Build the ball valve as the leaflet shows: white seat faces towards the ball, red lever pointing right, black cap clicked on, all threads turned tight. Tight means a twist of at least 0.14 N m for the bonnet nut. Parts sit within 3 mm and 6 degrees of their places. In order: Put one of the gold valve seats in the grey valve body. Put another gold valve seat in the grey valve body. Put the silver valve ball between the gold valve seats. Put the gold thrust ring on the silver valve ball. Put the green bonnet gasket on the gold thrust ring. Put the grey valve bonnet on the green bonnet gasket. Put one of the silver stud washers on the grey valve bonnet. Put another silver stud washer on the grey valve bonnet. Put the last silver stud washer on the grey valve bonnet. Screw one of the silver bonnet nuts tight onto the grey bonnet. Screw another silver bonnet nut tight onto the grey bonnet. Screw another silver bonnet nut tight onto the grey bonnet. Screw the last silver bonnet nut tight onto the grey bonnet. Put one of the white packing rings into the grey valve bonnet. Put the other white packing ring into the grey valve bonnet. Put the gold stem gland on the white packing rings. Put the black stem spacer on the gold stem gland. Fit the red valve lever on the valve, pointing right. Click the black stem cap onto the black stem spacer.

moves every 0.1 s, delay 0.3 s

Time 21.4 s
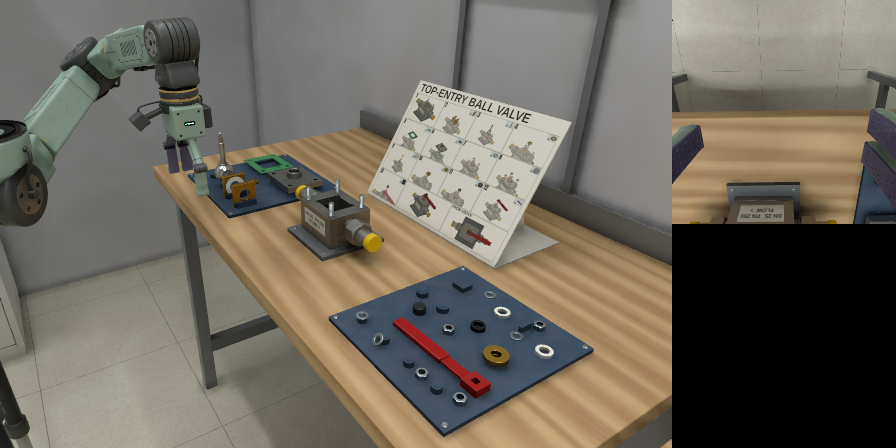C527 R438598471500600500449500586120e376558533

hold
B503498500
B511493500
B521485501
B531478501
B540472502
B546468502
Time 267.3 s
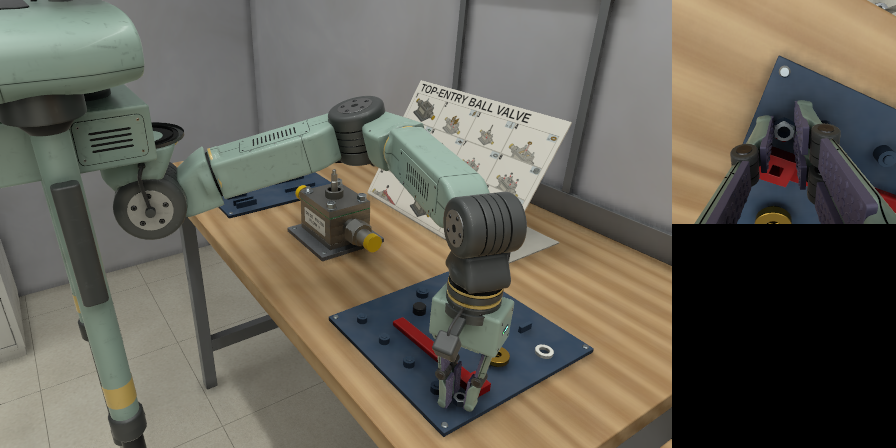C527 R544633378500600500418500557016e513571463

hold
R500491501500497500500
R498482504500492500500
R493476512500481500500
R487474522500470500500
R481477534500461500500e486486534
R476479543500454500500e482491544
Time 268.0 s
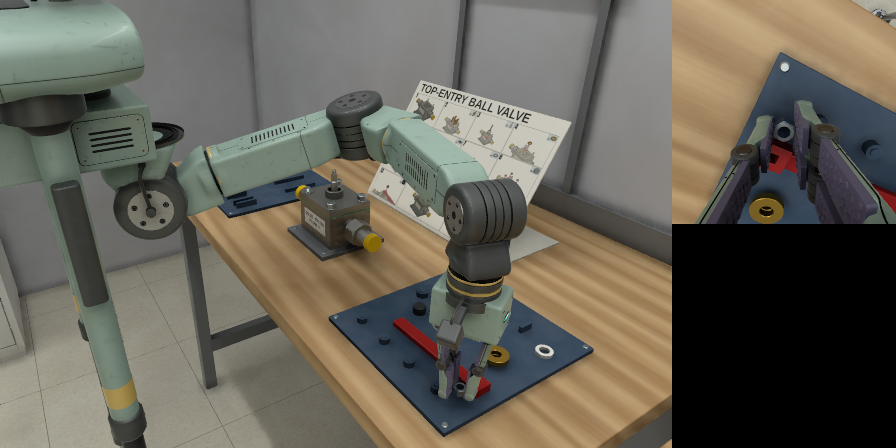C527 R543628379500600500413500549016e513569464

R473483549500450501500e479496549
R472486551500449501500e475497549
R471488552500449501500e467490549
R470488553500449501500e465497549
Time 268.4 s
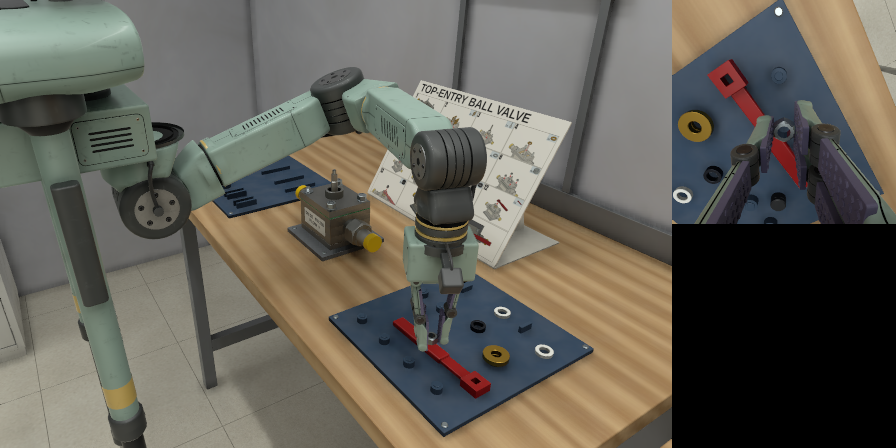C527 R534618395501600500400501490016e506563478

R470489553500450501500e461499546
R471490554500450501500e452492544
R471490555500450501500e450499542
R471490555500450501500e447503539
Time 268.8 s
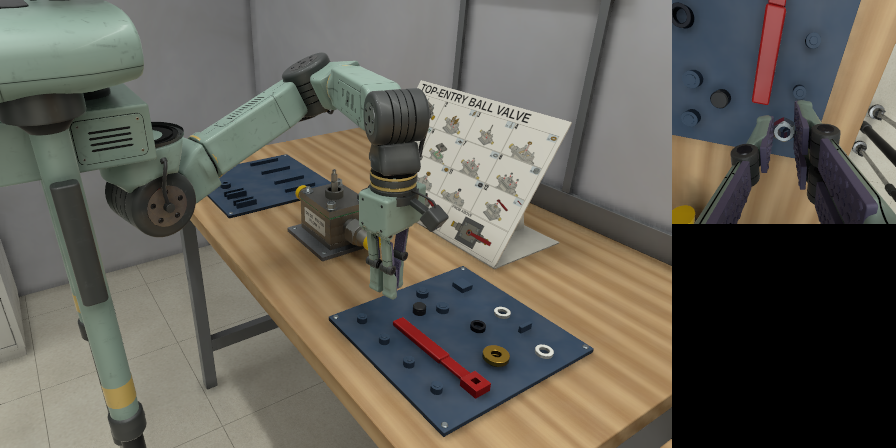C527 R521613417501600499435500424016e493560500

R473491555500450502500
R474490555500450502500
R474490556501449501500
R475491556501450501500
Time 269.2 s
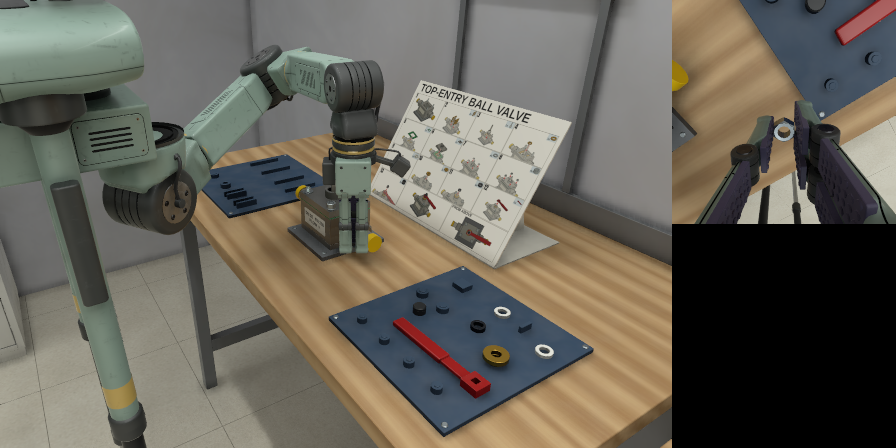C527 R509608441501600499504499400016e470560519

R477492557500449501500e427495507
R481493556500450501500e433495500
R483494557500449501500e437494494
R485495554500451500500e453506497
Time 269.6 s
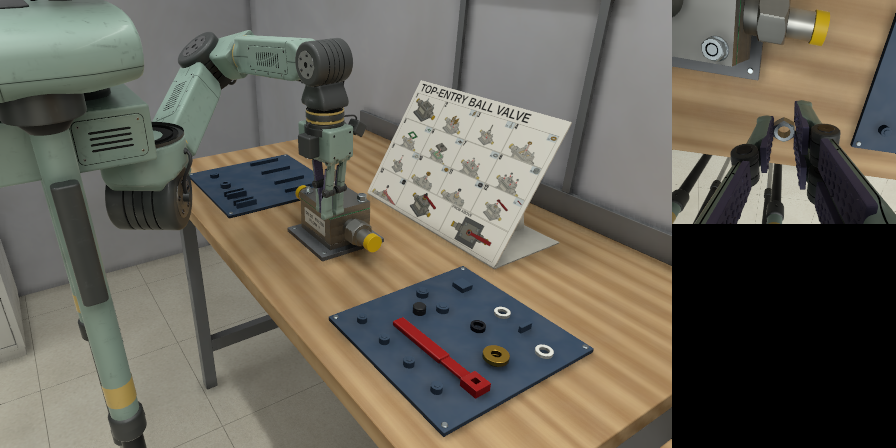C527 R498604465501600500572499430016e438555528

R488498552501452500500e462508497
R491502548501454501500e468497491
R494506536501462501500e478492490
R497509523501473500500
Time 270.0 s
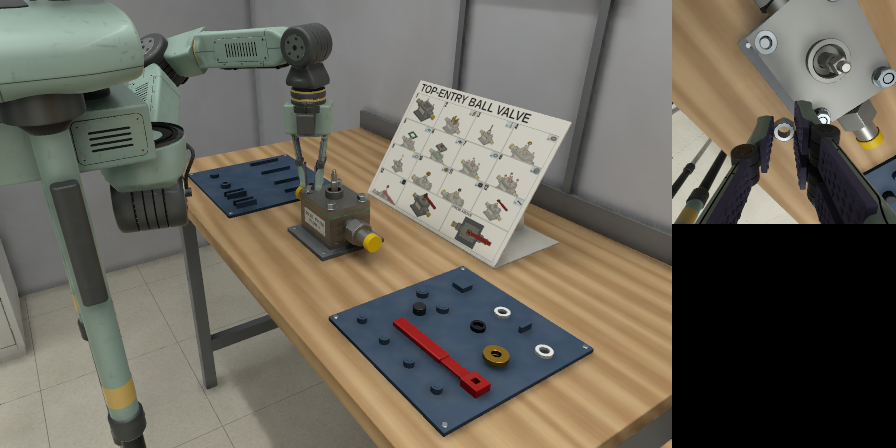C527 R490602489501600499600499500016e412556528

R500510511501485500500e495501499
R500510504500493500500e500509504
R501506500
hold
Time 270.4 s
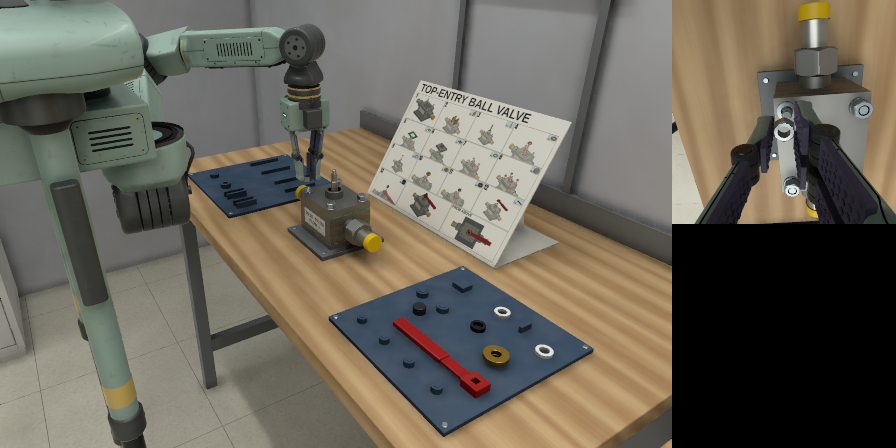C527 R488605503500600500588500548016e401555524

hold
hold
R500502500
R500503500
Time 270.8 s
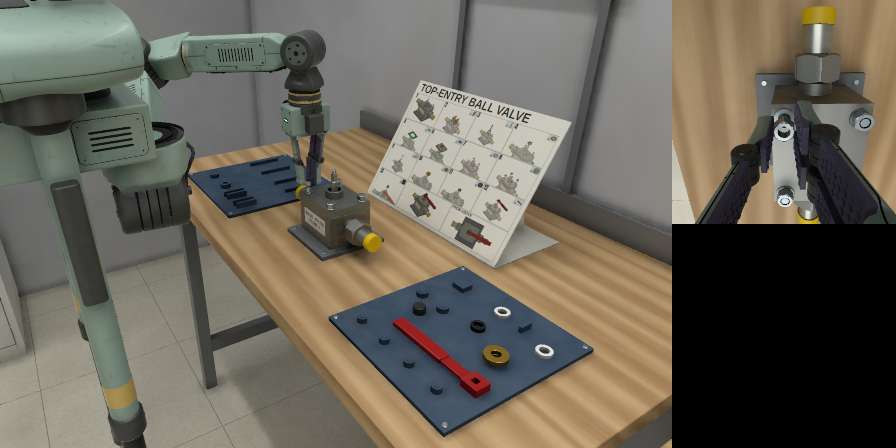C527 R488607503500600500586500551016e401557526

R500503500
R500503500
R500504499
R500503500
R500502499
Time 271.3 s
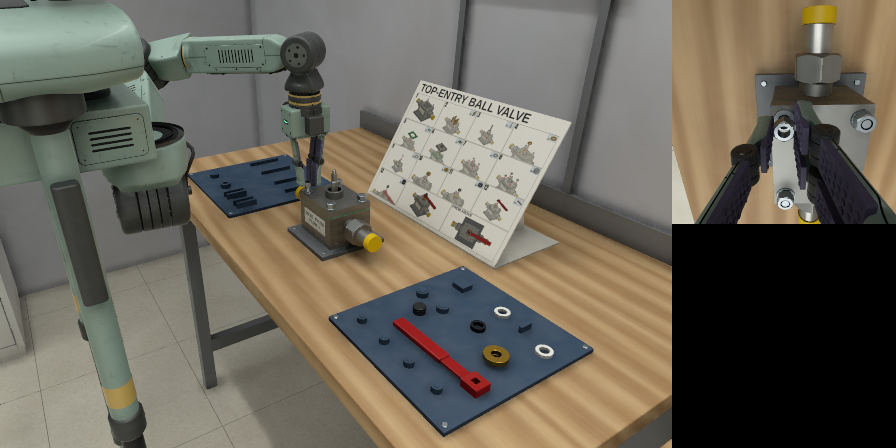C527 R488608503500600500586500551016e401557526

hold
hold
R500501500500524500500
R501501500500549500500
R501501500500559500500
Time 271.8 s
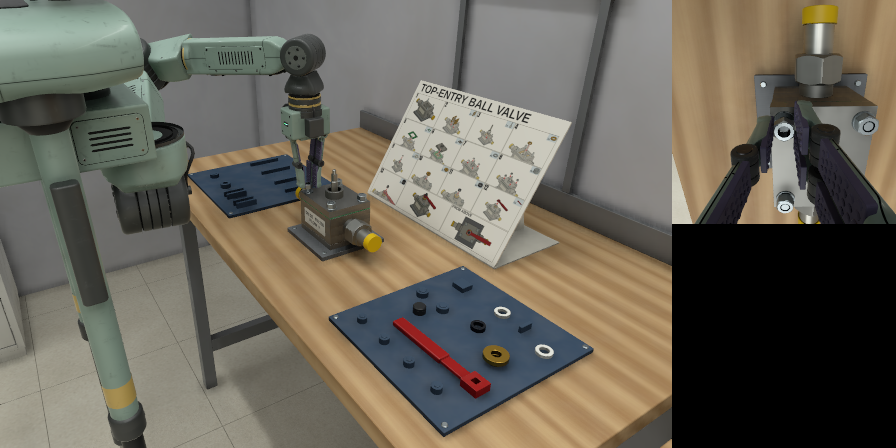C527 R488609503500600500586500551016e401558526

R501501499500559500500e508517508
R501501499500559500500e503502501
R501501499500559500500e501500500
R501501498500560500500e502502501
